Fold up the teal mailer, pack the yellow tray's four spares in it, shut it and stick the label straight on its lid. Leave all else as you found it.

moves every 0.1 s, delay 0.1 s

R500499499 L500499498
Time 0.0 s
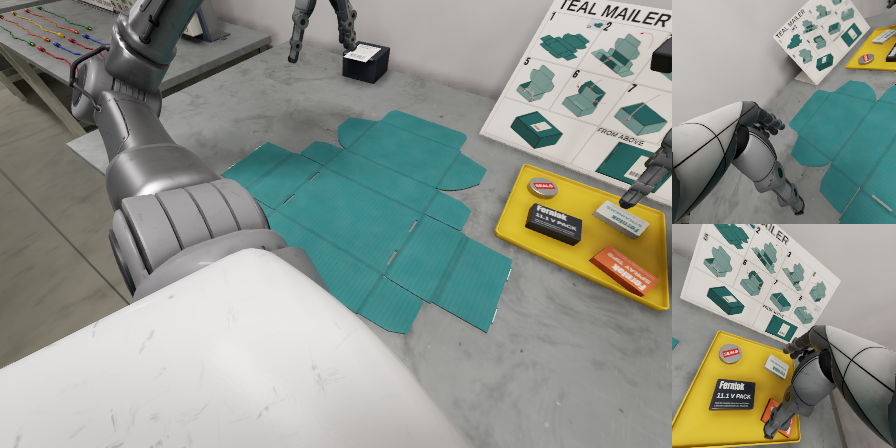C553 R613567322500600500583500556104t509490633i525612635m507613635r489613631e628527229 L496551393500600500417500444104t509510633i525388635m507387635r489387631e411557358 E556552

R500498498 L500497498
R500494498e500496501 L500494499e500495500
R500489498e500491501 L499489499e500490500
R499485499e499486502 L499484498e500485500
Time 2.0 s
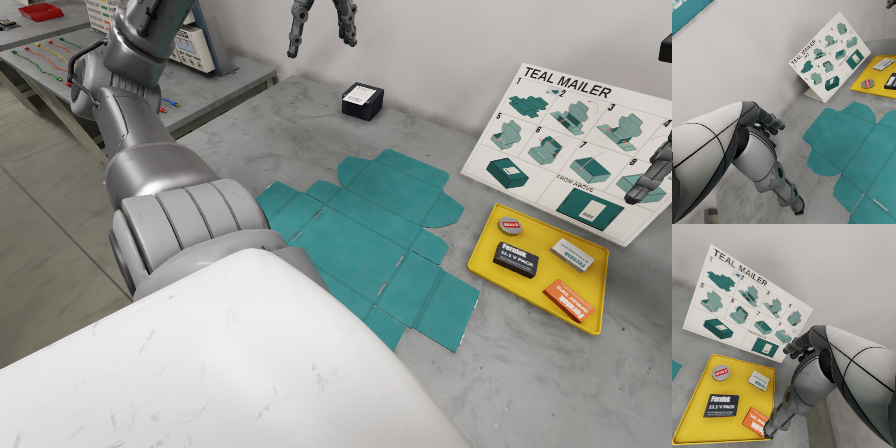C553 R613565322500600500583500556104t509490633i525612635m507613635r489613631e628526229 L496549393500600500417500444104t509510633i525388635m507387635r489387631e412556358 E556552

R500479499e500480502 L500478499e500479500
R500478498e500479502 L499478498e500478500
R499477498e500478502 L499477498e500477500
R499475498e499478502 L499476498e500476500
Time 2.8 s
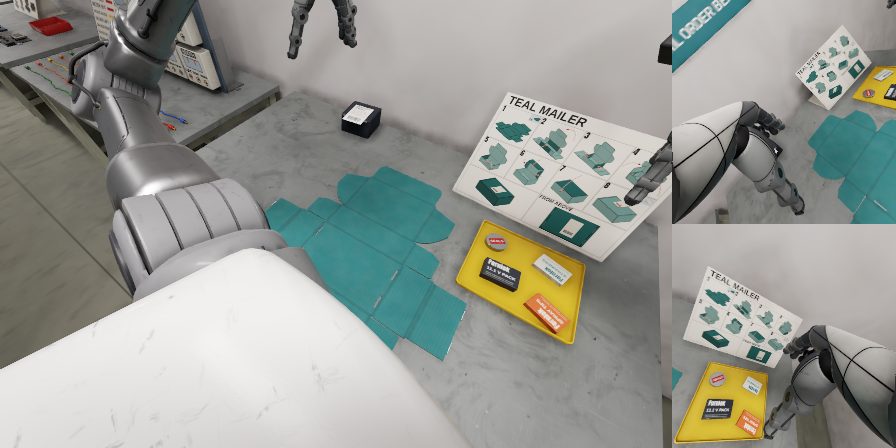C553 R613565322500600500583500556104t509490633i525612635m507613635r489613631e628526229 L496549393500600500417500444104t509510633i525388635m507387635r489387631e411556358 E556552

R499482498e500483502 L499482498e500482500
R499486498e501485501 L500485498e499484499
R500491498e500490502 L500490498
hold
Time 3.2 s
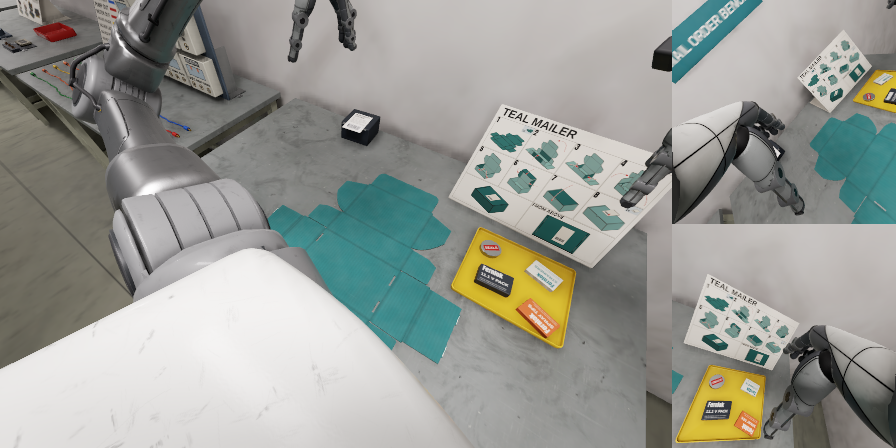C553 R613567322500600500583500556104t509490633i525612635m507613635r489613631e628527229 L496551393500600500417500444104t509510633i525388635m507387635r489387631e411557358 E556552

hold
hold
hold
hold
B499501501
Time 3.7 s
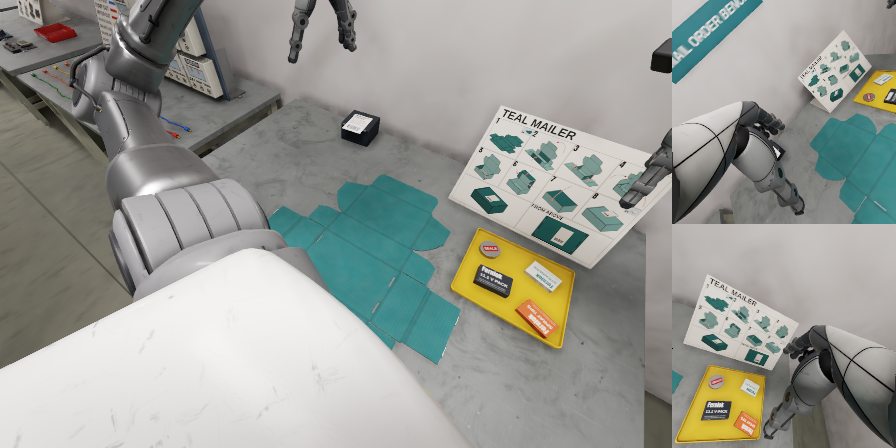C553 R613567322500600500583500556104t509490633i525612635m507613635r489613631e628527228 L496551393500600500417500444104t509510633i525388635m507387635r489387631e411557357 E556552

B494505506
B486513516
B476522526
B467530536
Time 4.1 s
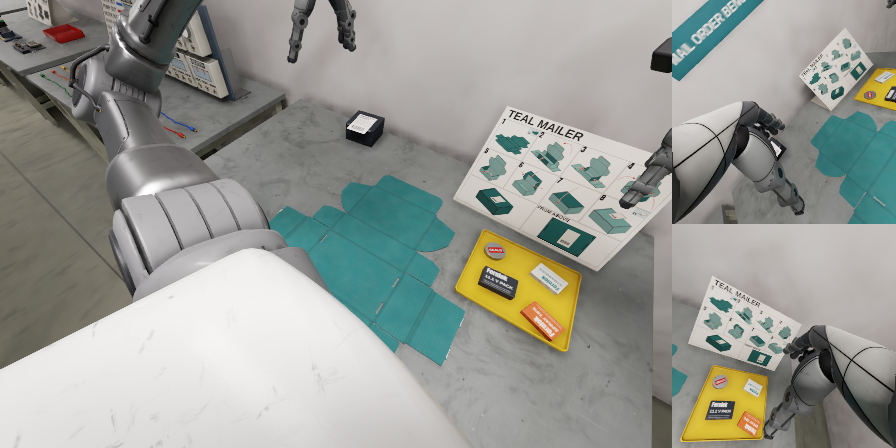C553 R612568323499600500583501556104t509490633i525612635m507613635r489613631e623526231 L495550393499600500417499444104t509510633i525388635m507387635r489387631e404557357 E556552

B460536544
B455539549
B452542552
B452542553
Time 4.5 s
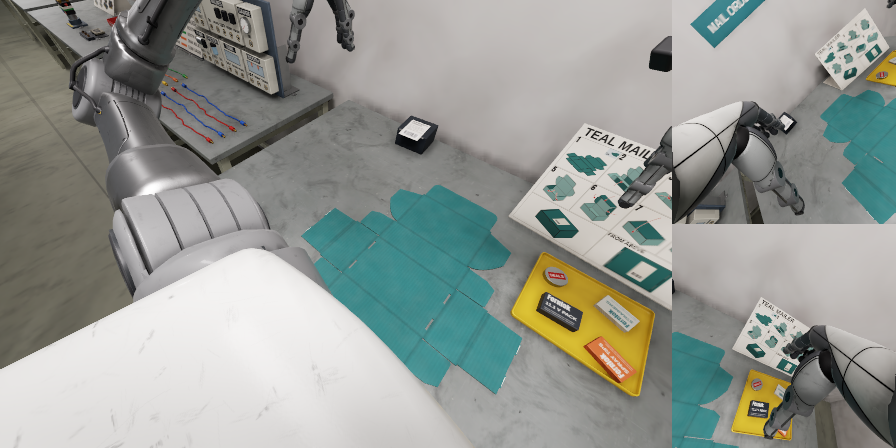C553 R612567322500600500583500556104t509490633i525612635m507613635r489613631e624526231 L495551393500600499417500444104t509510633i525388635m507387635r489387631e405557356 E556552

B453541551
B457537547
B463532541
B471526533
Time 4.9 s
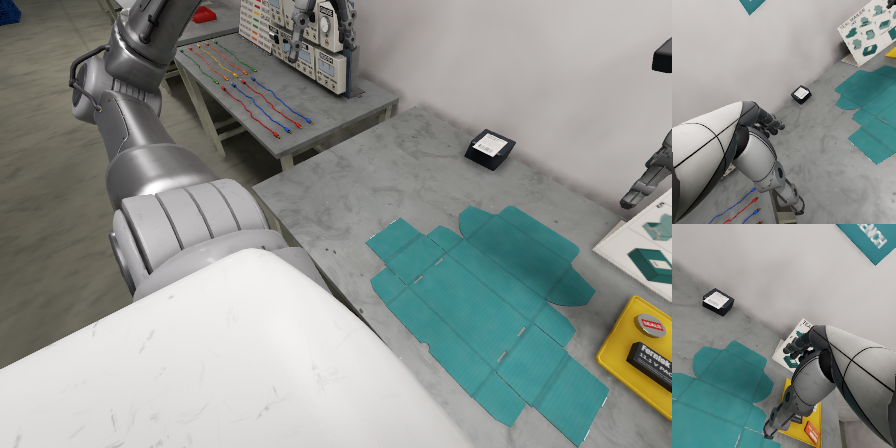C553 R613567322500600500583500556104t509490633i525612635m507613635r489613631e627527230 L496551392500600500417500444104t509510633i525388635m507387635r489387631e408557356 E556552

B480518522
B490509511
hold
hold
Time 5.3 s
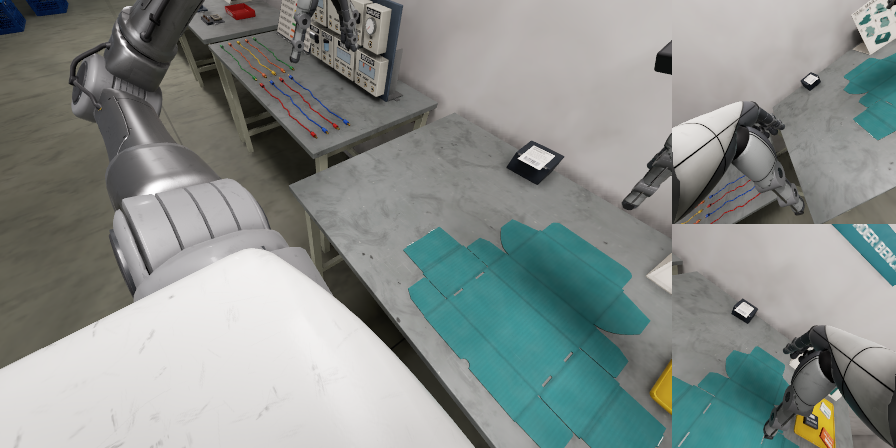C553 R614567322500600500583500556104t509490633i525612635m507613635r489613631e630527227 L497551392500600500417500444104t509510633i525388635m507387635r489387631e413556357 E556552

hold
hold
hold
hold
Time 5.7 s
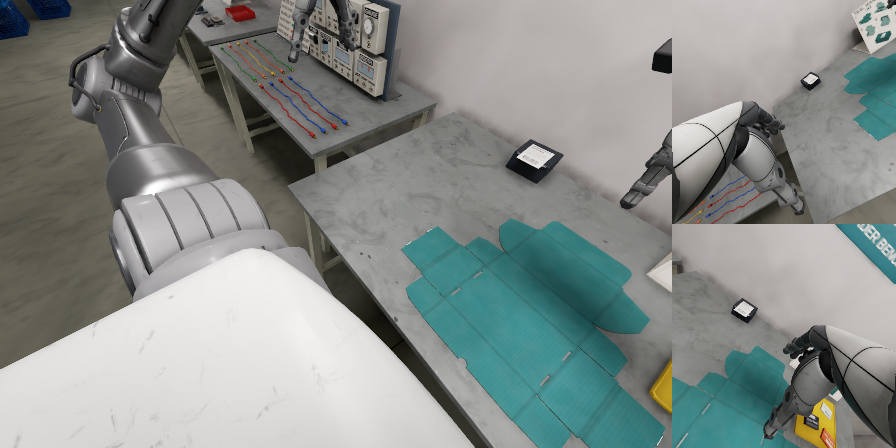C553 R612567322500600500583500556104t509490633i525612635m507613635r489613631e627527229 L495551393500600500417500444104t509510633i525388635m507387635r489387631e411557357 E556552

hold
hold
R501499498 E496500
L499499498 E478499
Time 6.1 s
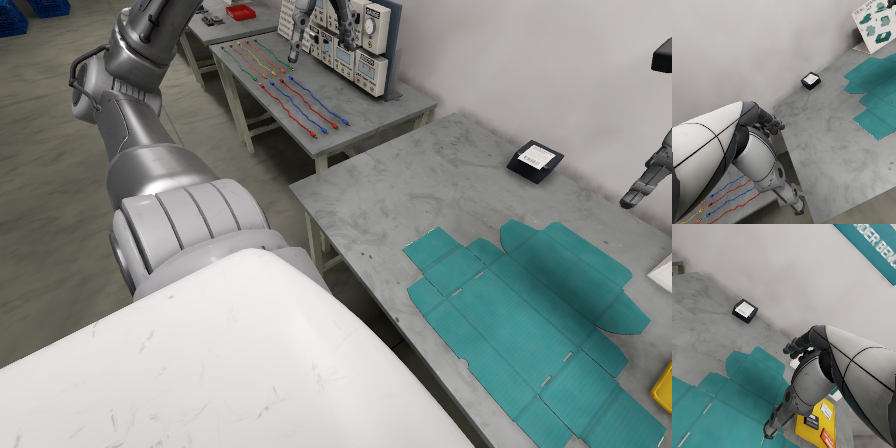C553 R613567322500600500583500556104t509490633i525612635m507613635r489613631e628527229 L496551393500600500417500444104t509510633i525388635m507387635r489387631e411557358 E556552

E449497
E414494
E384493
E365492
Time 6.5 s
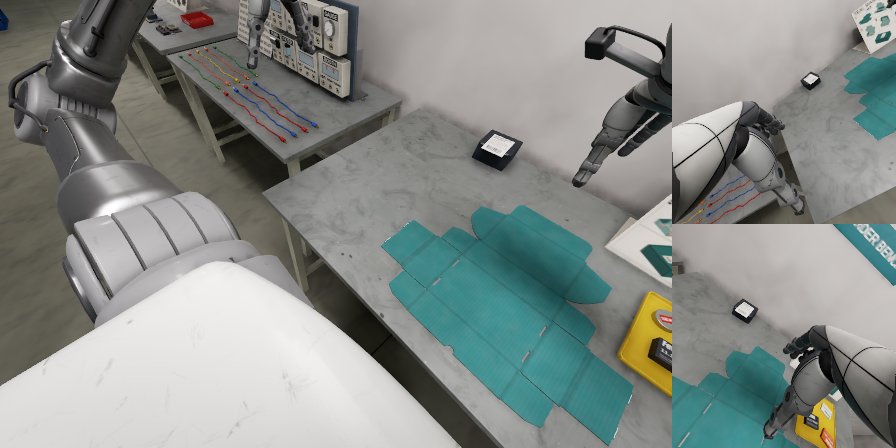C552 R589567345500600500568500573104t509490633i525612635m507613635r489613631e626527257 L459551387500600500432500427104t509510633i525388635m507387635r489387631e385557333 E543552

E361491
E372492
E397493
E432496
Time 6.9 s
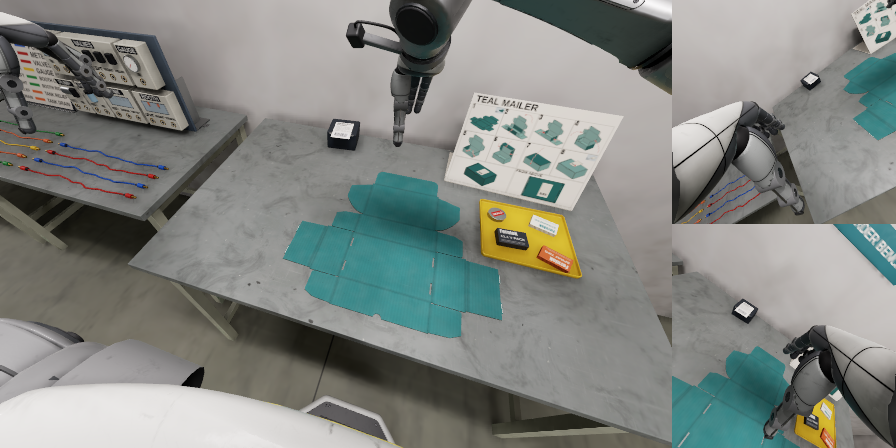C550 R514568374500600500517500598104t509490633i525612635m507613635r489613631e592527320 L382552339500600500483500402104t509510633i525388635m507387635r489387631e349558253 E510550

hold
hold
hold
hold
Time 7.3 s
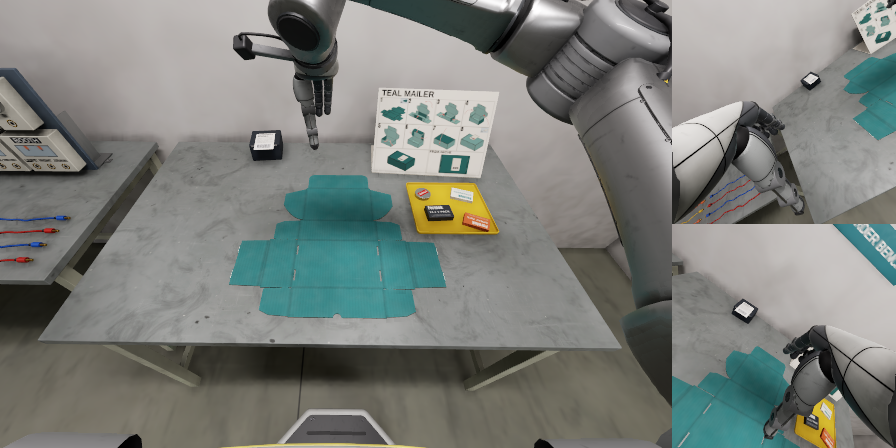C549 R489568374500600500500500600104t509490633i525612635m507613635r489613631e576528334 L365552316500600500500500400104t509510633i525388635m507387635r489387631e347558226 E500549

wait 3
Ri499500500m500497500
Ri497500500m499479497r499486501
Ri494500500m499449481r499458493
Ri493500499m500441454r500435464
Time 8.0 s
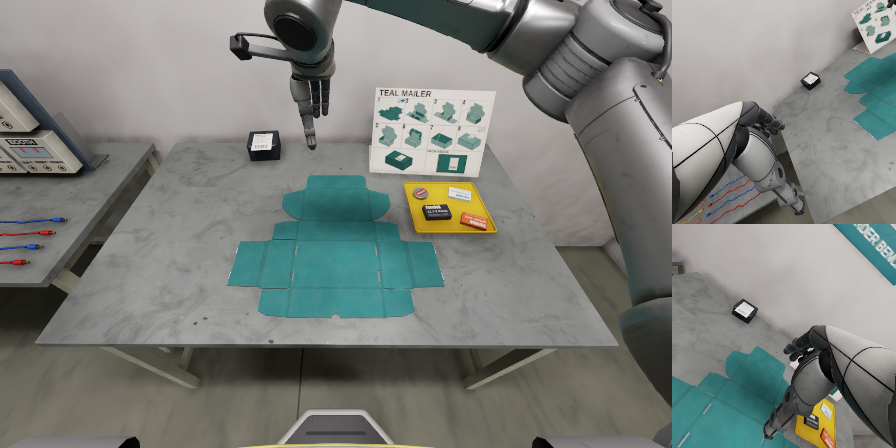C549 R489568374500600500500500600093t509490633i522612635m506587631r488595632e575528334 L365552316500600500500500400104t509510633i525388635m507387635r489387631e347558226 E500549

Rm501460451r501449445
Rm501486466r502475454
hold
Rr501499493
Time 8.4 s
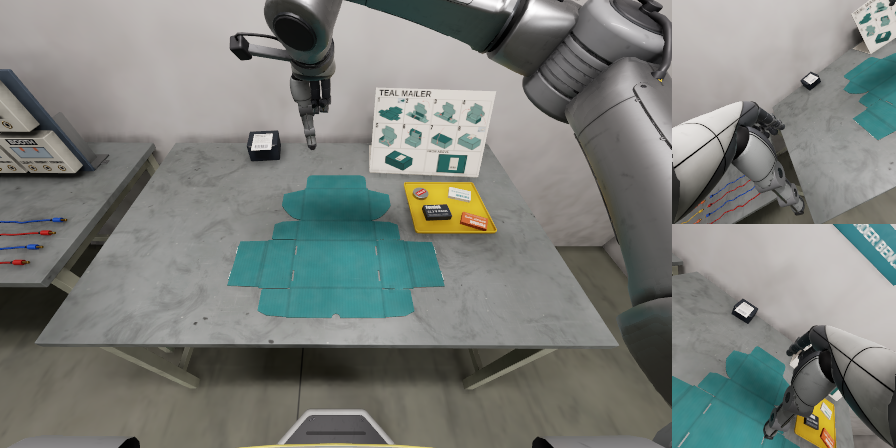C549 R489568374500600500500500600074t509490633i517612634m506548581r489543577e575528334 L365552316500600500500500400104t509510633i525388635m507387635r489387631e347558226 E500549

Rr500500495
hold
hold
hold
hold
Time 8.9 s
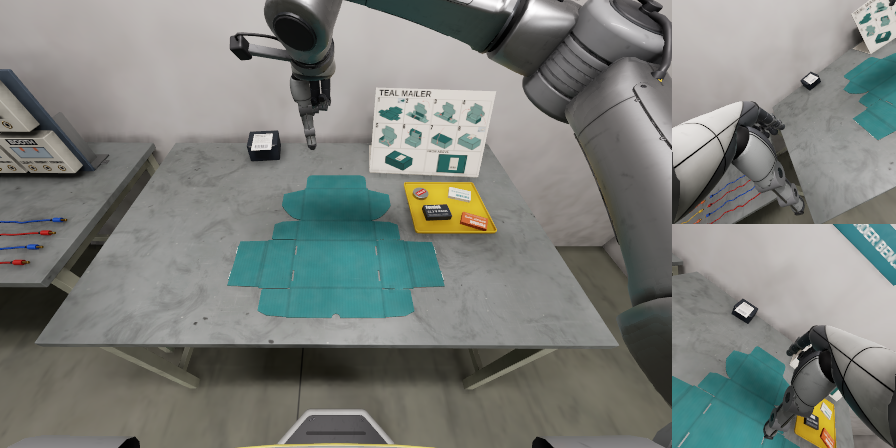C549 R489568374500600500500500600074t509490633i517612634m506547581r489543572e575528334 L365552316500600500500500400104t509510633i525388635m507387635r489387631e347558226 E500549

Li498500500m499513500r500505501
Li495500500m498542489r499529498
Li493500500m499560463r499563474
Li494500500m501548448r501562447
Lm502522459r505534447
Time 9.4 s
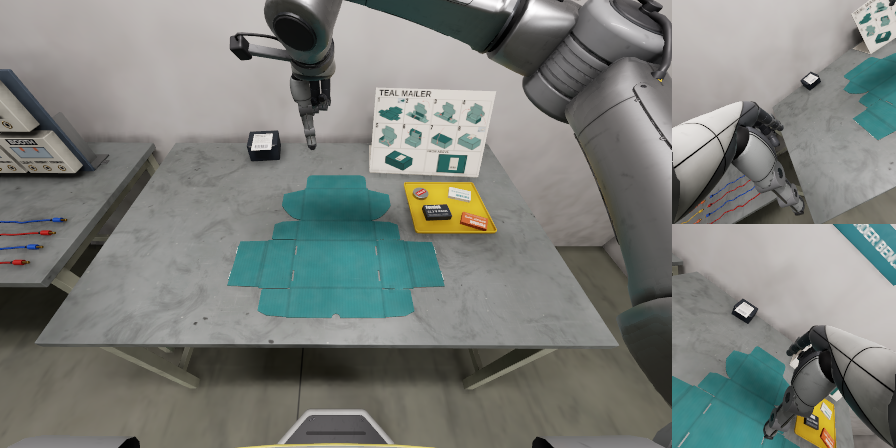C549 R489568374500600500500500600074t509490633i517612634m506547581r489543572e575528334 L365552316500600500500500400079t509510633i519388635m505442611r484438618e347558226 E500549

Lm501505480r502508470
Lr500502491
Lr500500495
hold
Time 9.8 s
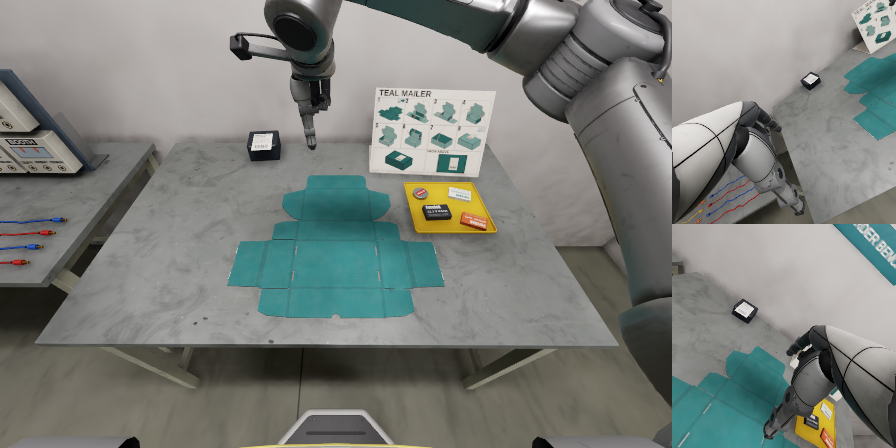C549 R489568374500600500500500600074t509490633i517612634m506547581r489543572e575528334 L365552316500600500500500400073t509510633i517388634m506453581r490458575e347558226 E500549

hold
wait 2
R501500498
R500502498500500501500
R499506496498500502500
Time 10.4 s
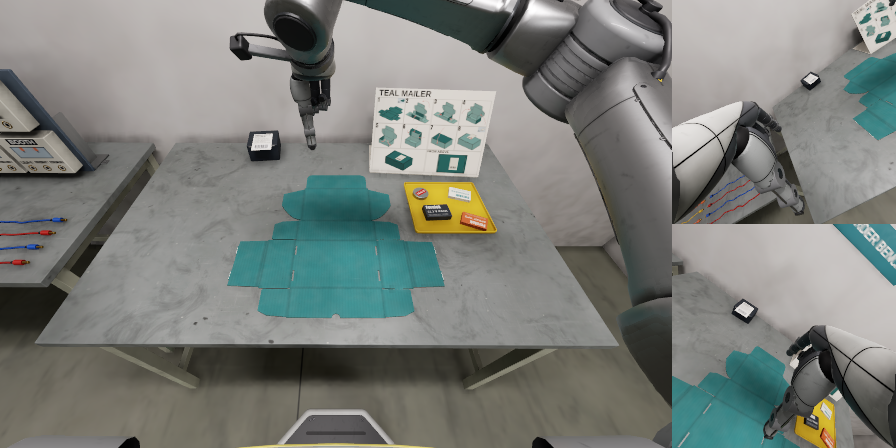C549 R489568373500600500500500600074t509490633i517612634m506547581r489543572e575528334 L365552316500600500500500400073t509510633i517388634m506453581r489456572e347558226 E500549

R497512493496500504500
R494518491495500507500
R492524487493499510500
R490529483491500513500e508529502
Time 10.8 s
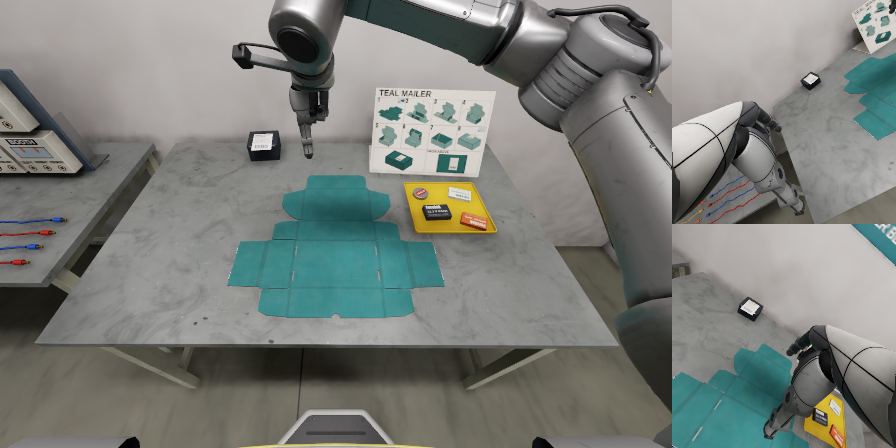C549 R486575371493600494499506600074t509490633i517612634m506547581r489543572e577535335 L365552316500600500500500400073t509510633i517388634m506453581r489456572e348558226 E500549

R488533478488501515500e509532501
R485536473486501517500e510538500
R484537469484502519500e510543498
R483535464481504521500e513549495
